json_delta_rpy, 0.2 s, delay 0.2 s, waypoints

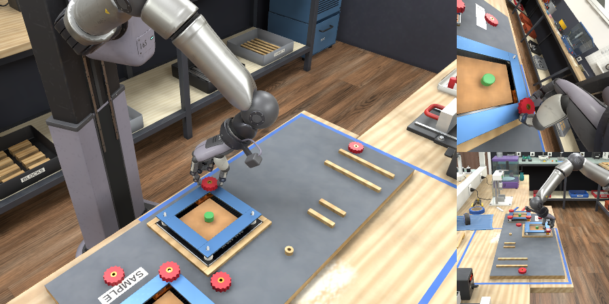R 418 -304 58, 0 0 -100, -97 -22 0, 18, tips 10 18 104, 12 59 105, 6 38 53, -8 36 47. Camera 690 -921 660, -28 74 -61, 94 35 0

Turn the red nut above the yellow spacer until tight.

{"arm": {"position": {"x": 1.2, "y": 2.6, "z": 2.0}, "rotation": {"roll": -0.2, "pitch": -0.3, "yaw": -2.1}, "grip": 0.03, "thumb": {"thumb_x": 1.8, "thumb_y": 3.9, "thumb_z": -0.9}, "index": {"index_x": 1.0, "index_y": -4.0, "index_z": -0.9}, "middle": {"middle_x": 0.0, "middle_y": -1.0, "middle_z": 1.5}, "ring": {"ring_x": 0.0, "ring_y": 0.1, "ring_z": 0.0}}}
